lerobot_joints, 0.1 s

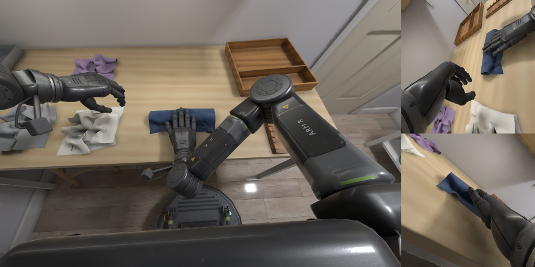R joints 85 -1 -119 122 10 -114 123, 379 56 -24, 44 2 -90, 89 5 45, 30, tips 56 104 74, 26 144 96, 4 154 101, -18 146 96, -40 123 85. L joints 78 82 -62 130 88 -52 -10, 430 246 123, 21 0 -98, -57 82 -12, 26, tips 15 -26 124, 21 -67 125, 4 -67 125, -13 -68 121, -28 -69 109. Torso joints 176. Base. Head -3 54. Camera 148 -2 475, 44 -3 -90, -5 -100 1
{"right_j1.pos": 85.3, "right_j2.pos": -0.7, "right_j3.pos": -119.2, "right_j4.pos": 122.1, "right_j5.pos": 10.2, "right_j6.pos": -114.1, "right_j7.pos": 123.1, "right_grip.pos": 32, "right_thumb_x.pos": 56.0, "right_thumb_y.pos": 103.9, "right_thumb_z.pos": 74.3, "right_index_x.pos": 26.5, "right_index_y.pos": 144.1, "right_index_z.pos": 95.9, "right_middle_x.pos": 3.9, "right_middle_y.pos": 154.4, "right_middle_z.pos": 100.7, "right_ring_x.pos": -17.9, "right_ring_y.pos": 146.0, "right_ring_z.pos": 96.5, "right_little_x.pos": -39.7, "right_little_y.pos": 122.8, "right_little_z.pos": 85.2, "left_j1.pos": 77.6, "left_j2.pos": 81.6, "left_j3.pos": -62.0, "left_j4.pos": 129.7, "left_j5.pos": 88.1, "left_j6.pos": -52.0, "left_j7.pos": -9.8, "left_grip.pos": 27, "left_thumb_x.pos": 15.1, "left_thumb_y.pos": -26.5, "left_thumb_z.pos": 124.3, "left_index_x.pos": 21.1, "left_index_y.pos": -66.9, "left_index_z.pos": 125.4, "left_middle_x.pos": 4.1, "left_middle_y.pos": -67.3, "left_middle_z.pos": 125.0, "left_ring_x.pos": -12.7, "left_ring_y.pos": -67.6, "left_ring_z.pos": 121.4, "left_little_x.pos": -27.7, "left_little_y.pos": -68.9, "left_little_z.pos": 108.9, "t1.pos": 175.9, "forward.pos": 0.0, "left.pos": 0.0, "turn_left.pos": 0.0, "pan.pos": -3.1, "tilt.pos": 53.7}

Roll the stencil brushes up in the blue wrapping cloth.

{"right_j1.pos": 85.2, "right_j2.pos": -0.6, "right_j3.pos": -119.1, "right_j4.pos": 122.0, "right_j5.pos": 10.3, "right_j6.pos": -113.7, "right_j7.pos": 123.0, "right_grip.pos": 30, "right_thumb_x.pos": 56.0, "right_thumb_y.pos": 104.2, "right_thumb_z.pos": 74.4, "right_index_x.pos": 26.5, "right_index_y.pos": 143.3, "right_index_z.pos": 96.8, "right_middle_x.pos": 4.9, "right_middle_y.pos": 153.4, "right_middle_z.pos": 102.7, "right_ring_x.pos": -18.0, "right_ring_y.pos": 144.0, "right_ring_z.pos": 97.5, "right_little_x.pos": -40.1, "right_little_y.pos": 122.0, "right_little_z.pos": 85.8, "left_j1.pos": 77.6, "left_j2.pos": 81.6, "left_j3.pos": -62.0, "left_j4.pos": 129.6, "left_j5.pos": 88.2, "left_j6.pos": -52.0, "left_j7.pos": -9.8, "left_grip.pos": 27, "left_thumb_x.pos": 15.2, "left_thumb_y.pos": -26.6, "left_thumb_z.pos": 124.3, "left_index_x.pos": 21.1, "left_index_y.pos": -66.9, "left_index_z.pos": 125.4, "left_middle_x.pos": 4.1, "left_middle_y.pos": -67.4, "left_middle_z.pos": 125.0, "left_ring_x.pos": -12.7, "left_ring_y.pos": -67.7, "left_ring_z.pos": 121.4, "left_little_x.pos": -27.6, "left_little_y.pos": -69.0, "left_little_z.pos": 108.9, "t1.pos": 175.8, "forward.pos": -0.2, "left.pos": 0.0, "turn_left.pos": 0.0, "pan.pos": -3.1, "tilt.pos": 53.7}
